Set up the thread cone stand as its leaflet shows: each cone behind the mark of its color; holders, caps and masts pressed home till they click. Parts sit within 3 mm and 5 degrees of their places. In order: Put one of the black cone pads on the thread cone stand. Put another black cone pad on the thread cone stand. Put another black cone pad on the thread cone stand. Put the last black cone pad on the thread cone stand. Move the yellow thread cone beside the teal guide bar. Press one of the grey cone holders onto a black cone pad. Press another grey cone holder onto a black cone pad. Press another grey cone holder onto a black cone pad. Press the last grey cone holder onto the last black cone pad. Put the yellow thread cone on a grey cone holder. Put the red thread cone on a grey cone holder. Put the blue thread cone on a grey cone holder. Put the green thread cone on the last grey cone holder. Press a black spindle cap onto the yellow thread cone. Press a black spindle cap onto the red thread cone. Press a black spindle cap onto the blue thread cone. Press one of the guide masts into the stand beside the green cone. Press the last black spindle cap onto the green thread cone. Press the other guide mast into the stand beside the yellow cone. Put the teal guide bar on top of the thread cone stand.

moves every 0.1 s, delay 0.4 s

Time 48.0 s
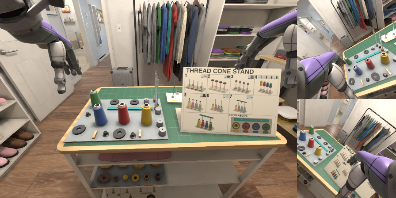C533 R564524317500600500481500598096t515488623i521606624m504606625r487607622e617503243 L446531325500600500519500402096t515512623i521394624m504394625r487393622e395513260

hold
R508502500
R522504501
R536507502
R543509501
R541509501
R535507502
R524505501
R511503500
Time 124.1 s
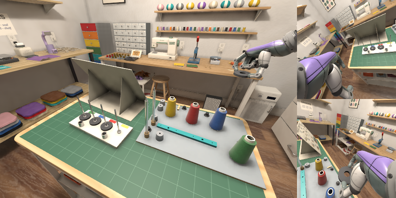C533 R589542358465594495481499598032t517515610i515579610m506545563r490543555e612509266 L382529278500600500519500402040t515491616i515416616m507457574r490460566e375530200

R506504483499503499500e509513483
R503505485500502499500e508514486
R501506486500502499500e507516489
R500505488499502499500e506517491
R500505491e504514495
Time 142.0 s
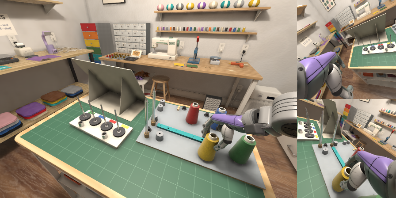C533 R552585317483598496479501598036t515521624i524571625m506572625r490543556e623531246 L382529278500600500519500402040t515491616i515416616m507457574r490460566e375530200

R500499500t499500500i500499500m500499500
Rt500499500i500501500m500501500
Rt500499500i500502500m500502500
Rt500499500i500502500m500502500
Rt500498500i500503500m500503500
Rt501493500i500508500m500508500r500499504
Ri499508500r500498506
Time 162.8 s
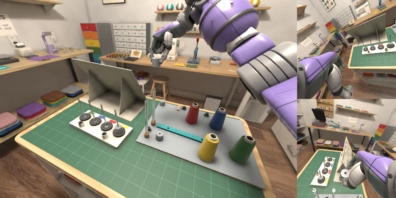C533 R507529367474592471425500567013t516528624i516567625m507545563r490543556e560522306 L382529278500600500519500402040t515491616i515416616m507457574r490460566e375530200

B502523492
B503526490
B503529489
B503531488
B504534487
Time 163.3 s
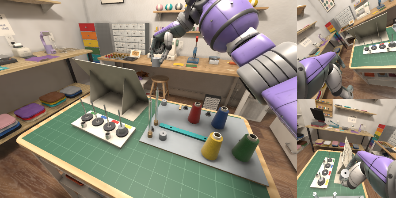C533 R507529367474592471425500567013t516528624i516567625m507545563r490543556e560522306 L382529278500600500519500402040t515491616i515416616m507457574r490460566e375530200

B504536487
B504537486
B504539485
B504539485
B504539485
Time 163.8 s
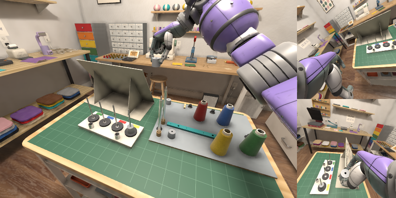C533 R507529367474592471425500567013t516528624i516567625m507545563r490543556e562522307 L382529278500600500519500402040t515491616i515416616m507457574r490460566e377530199

B505539485
B505538486
B504537487
R500500500 B503534488
B503531488
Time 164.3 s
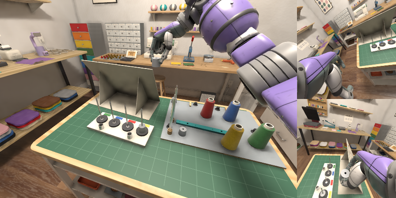C533 R507529367474592471425500567013t516528624i516567625m507545563r490543556e560522306 L382529278500600500519500402040t515491616i515416616m507457574r490460566e375530200

B503528489
B503526490
B503522492
B502519493
B501514495
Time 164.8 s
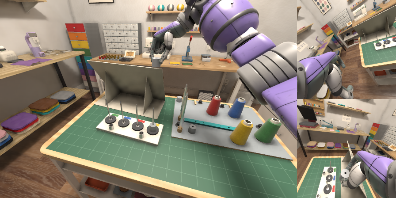C533 R507529367474592471425500567013t516528624i516567625m507545563r490543556e560522306 L382529278500600500519500402040t515491616i515416616m507457574r490460566e375530200

B501510496
B501506498
hold
hold
hold
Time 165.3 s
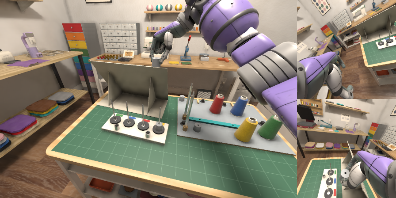C533 R507529367474592471425500567013t516528624i516567625m507545563r490543556e560522306 L382529278500600500519500402040t515491616i515416616m507457574r490460566e375530200

R500498500 L500499500
R500493500e499494499 L500494500e500495500
R500486499e499486498 L500487499e500487499
R500479499501500500500e498478497 L500480499e500480498
R500474499e495472496 L500474499501500500500e500476500
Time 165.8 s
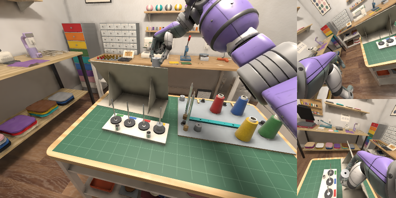C533 R507529367474592471425500567013t516528624i516567625m507545563r490543556e560522306 L382529278500600500519500402040t515491616i515416616m507457574r490460566e375530200

R500472500e492470496 L500472500e500476502
R500473500e493471496 L500474500e500477502
R500478500e495475497 L500479500e500479500
R500480500e496477497 L500481500e501480498
R500479500t501516496e495476496 L500480500e501479499
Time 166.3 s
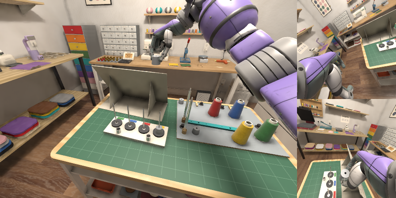C533 R506527368474592472425499567013t516528624i516567625m507545563r490543556e558521307 L382527279500600501519501402040t515491616i515416616m507457574r490460566e375531201

R500479500e495474496 L500479500e501478498
R500478500e494472495 L500478500e501476498
R500479500e492471495 L500478500e501475497
R499482501e491472495 L500481500e501476496
R499486501e492475495 L500485501e501478494
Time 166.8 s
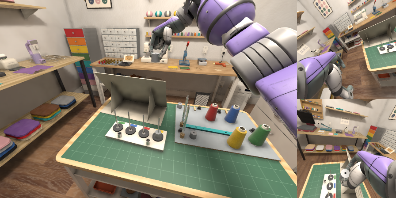C533 R506526371474592472425499567013t515527624i516566625m507545563r490543556e554516307 L381526282500600501519501402040t515491616i515416616m507457574r490460566e375529204

R500495501e494485497 L500494501499500500500e501486496
R500501501 L500499501
R501503501
R501499500500500500500
hold
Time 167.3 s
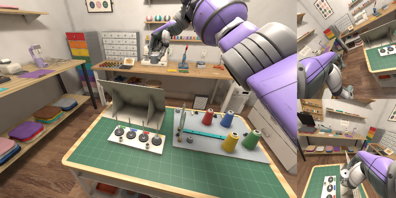C533 R505529374474592471425499566013t515527624i516566625m507545563r490543556e550516308 L380530286500600501519501402040t515491616i515416616m507457574r490460566e374530206

hold
R498504498500504500500
R496511496500508500500
R495518493500512500500
R494520491500515500500
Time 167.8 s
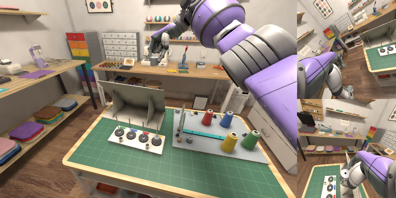C533 R505530375474592471425500566013t515527624i516566625m507545563r490543556e550516308 L380530286500600500519500402040t515491616i515416616m507457574r490460566e374529206

R493522490499517500500
R493521490499518501500e528521494
R493520491500518501500
R494520492500518501500
R494519492500518501500
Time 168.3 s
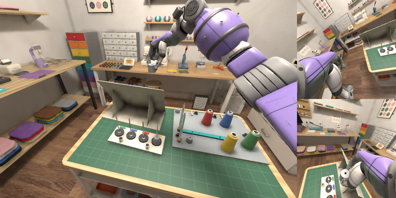C533 R502540371469592478443500582013t515527624i516566625m507545563r490543556e566532308 L380530286500600500519500402040t515491616i515416616m507457574r490460566e374529206

R495518493500518500500
R495518493499519500500
R495517494499519500500
R495519494500518500500
R495518494500518500500
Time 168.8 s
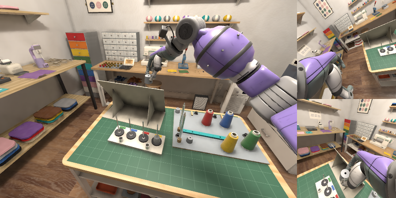C533 R499549368463592488469500595013t515527624i516566625m507545563r490543556e574538305 L380530286500600500519500402040t515491616i515416616m507457574r490460566e374529206

R496518494500518500500
R496517494500518500500
R495518494500519500500e493504502
R495519495500519500500
R496519495500519500500
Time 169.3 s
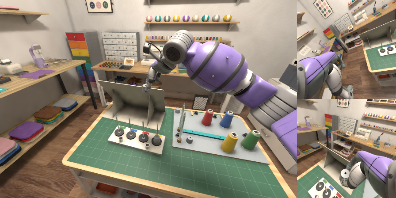C533 R497558365461592501503500600013t515527624i516566625m507545563r490543556e576543304 L380530286500600500519500402040t515491616i515416616m507457574r490460566e374529206

R496520495499519500500
R496519495500519500500
R496520495500519499500
R496521495500519499500
R496522496500518500500
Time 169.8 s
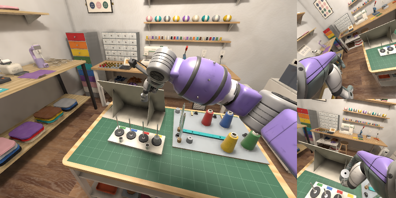C533 R495568363463592514537500593013t515527624i516566625m507545563r490543556e572546306 L380530286500600500519500402040t515491616i515416616m507457574r490460566e374529206

R497524496500518500500
R498524497500518500500e479510501
R497525497500517499500e480510500
R498524498500514499500e482511499
R499523499500509500500e488511498
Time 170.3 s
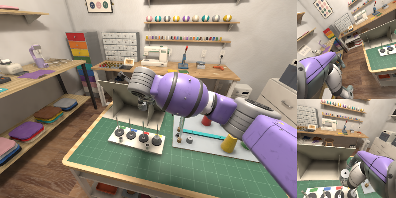C533 R493581361471592527568500573013t515527624i516566625m507545563r490543556e560554307 L380530286500600500519500402040t515491616i515416616m507457574r490460566e374529206

R499519500500505500500e495509498
R500511500
hold
Rt503516495
hold
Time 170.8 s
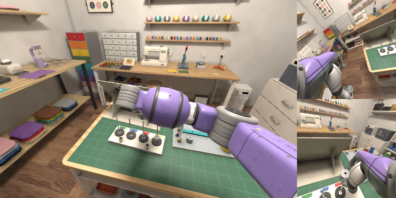C533 R492592360478592532582500557013t515527624i516566625m507545563r490543556e553558307 L380530286500600500519500402040t515491616i515416616m507457574r490460566e374529206

hold
R500504500501500500500
R500508499
R500510499
R500510500
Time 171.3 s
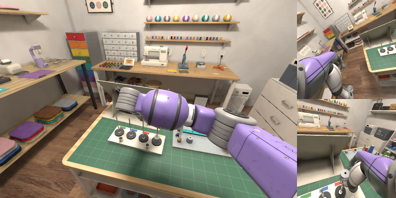C533 R492594360478592532583500556013t516527624i516566625m507545563r490543556e552559307 L380530286500600500519500402040t515491616i515416616m507457574r490460566e374529206

R500514500
R499519500
R499529500501500500500
R500536500e499514494
R500542500e498515493
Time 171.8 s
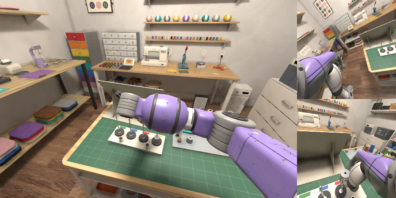C533 R492598360478592533583499556013t516527624i516566625m507545563r490543556e552561306 L380530286500600500519500402040t515491616i515416616m507457574r490460566e374529206

R500542500e497516493
R500536500e497515493
R500526500e497511495
R500518500e498507496
R500514500t501516496e498505497
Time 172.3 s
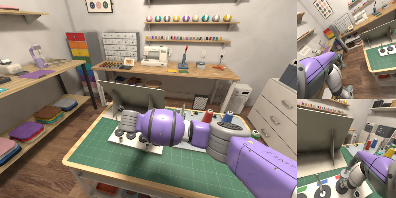C533 R492616360478592534583499556013t516527624i516566625m507545563r490543556e551568303 L380530286500600500519500402040t515491616i515416616m507457574r490460566e374529206

R500513500
R500513500
R500513500499500500500
hold
hold
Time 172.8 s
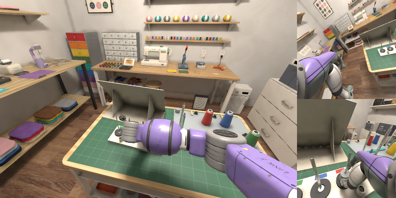C533 R492626360478591535583499556013t516527624i516566625m507545563r490543556e550573301 L380530286500600500519500402040t515491616i515416616m507457574r490460566e374529206

hold
R499500500
R499498500
R500498500
R500498500
hold
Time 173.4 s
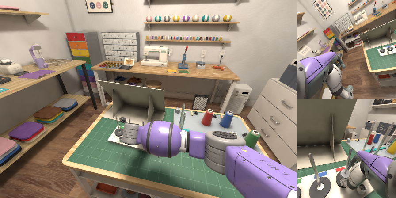C533 R492629360478591535583499556014t516527624i516566625m507545563r490543556e550574300 L380530286500600500519500402040t515491616i515416616m507457574r490460566e374529206

hold
R499497501
R499496501
R500496501
hold
hold
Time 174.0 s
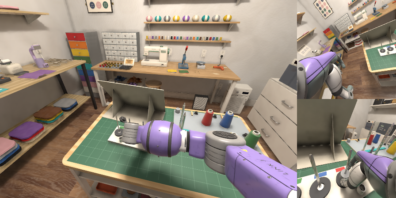C533 R492628360478591534583499556014t516527624i516566625m507545563r490543556e550574300 L380530286500600500519500402040t515491616i515416616m507457574r490460566e374529206

R500498500t502508498i501492498
Rt501500500i500501500
R500499500t501499500
Rt501499500i500502500
Rt500498500i500502500
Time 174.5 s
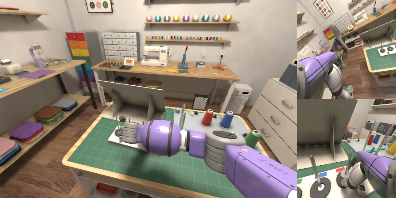C533 R492628360478591534583499556014t514527624i516566625m507545563r490543556e550574300 L380530286500600500519500402040t515491616i515416616m507457574r490460566e374529206

Rt500498500i500503500
Rt501493500i500506500m500499504r500499504
Rm500499506r500498506
Rm500500506r500497507
Rm500500506r500499505
R500493500t500498500i500502500m499499505r500500504
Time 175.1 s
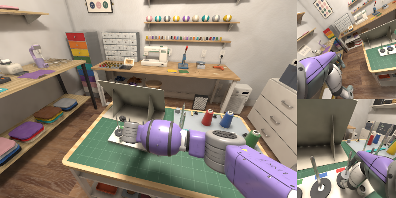C533 R492627360478591534583499556021t514522624i516572625m507545564r490542557e550574300 L380530286500600500519500402040t515491616i515416616m507457574r490460566e374529206

R500479500
R501464500m500500502e506484508
R502454499e507479510
R504449499e508478510
R506448498e509478508
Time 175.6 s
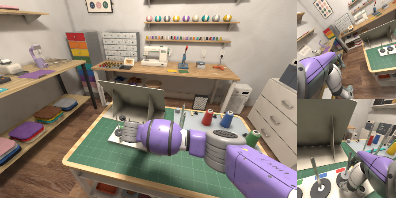C533 R492624360478591534583499556028t515517624i515576625m506543573r490540565e551573301 L380530286500600500519500402040t515491616i515416616m507457574r490460566e374529206

R509448497e511477507 L500500500
R513448496499499500500
R517450493
R523452491499498500500e524468505
R528460489e533460502
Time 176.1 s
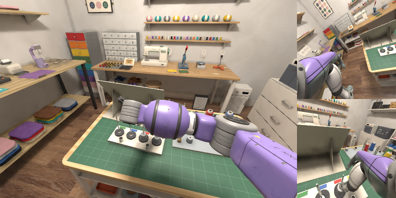C533 R495598359478591534583499556028t515517624i515577625m506544574r490540566e555561306 L380530286500600500519500402040t515491616i515416616m507457574r490460566e374529206

R534468488500499499500e538457497
R540479485500499499500e544461490
R545491483499499500500e547470483
R549500481498498500500e550483476
R550509481e549497471
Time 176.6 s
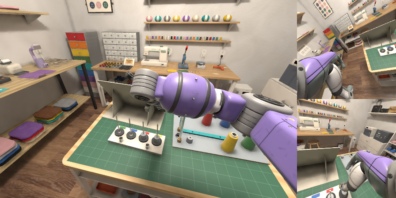C533 R506576354477591533581500558029t515517624i515577625m506544574r490540566e566549307 L380530286500600500519500402040t515491616i515416616m507457574r490460566e374529206

R548518484499498500500e546505467
R545524489
R542530494499499500500
R539537498499499500500
R533541503
